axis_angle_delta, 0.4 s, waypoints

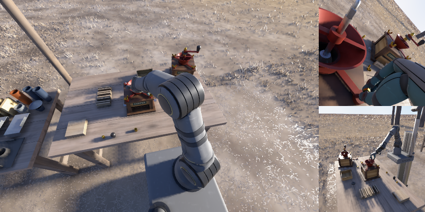R 523 102 952, 4 -2 -100, 80 -60 5, 3, tips 15 28 105, 17 41 104, 3 48 105. Base. Head -11 54. Camera 11 145 1525, 57 -12 -81, -20 -98 0

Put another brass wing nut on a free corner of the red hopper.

position: 0.5 0.0 0.0; rotation: -0.09 0.43 -0.90 7.7; gripper: 0.0; thumb: -0.5 1.1 -0.4; index: 0.0 -0.4 -0.2; middle: 0.0 -0.8 -0.4
base: 0.0 0.0 0.0
head: 0.0 -0.2
